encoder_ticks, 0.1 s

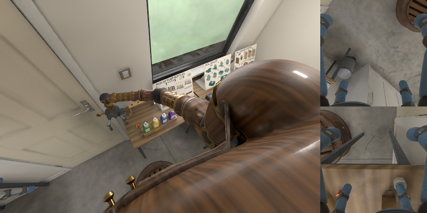R joints 15 55 -86 66 64 -81 105, 690 22 846, -11 6 -99, 58 -80 -11, 170, tips 0 -95 179, 94 0 179, 0 95 179, -94 0 179. L joints -75 -66 103 137 82 -115 118, 366 516 1193, 0 0 -100, 0 -100 0, 195, tips 0 110 179, 110 0 179, 0 -110 179, -110 0 179. Torso joints 500. Base. Head -35 55. Camera 95 -37 1733, 47 -33 -82, -57 -82 0
2216,2676,1073,2795,2771,1126,3245,170,0,-95,179,94,0,179,0,95,179,-94,0,179,1198,1294,3216,3611,2980,734,3385,195,0,110,179,110,0,179,0,-110,179,-110,0,179,500,0,0,2048,1652,2676

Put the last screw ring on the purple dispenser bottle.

2222,2684,1065,2803,2783,1129,3248,169,0,-95,179,95,0,179,1,94,180,-95,0,179,1199,1295,3215,3611,2980,734,3385,195,0,110,179,110,0,179,0,-110,179,-110,0,179,500,0,0,2048,1652,2676
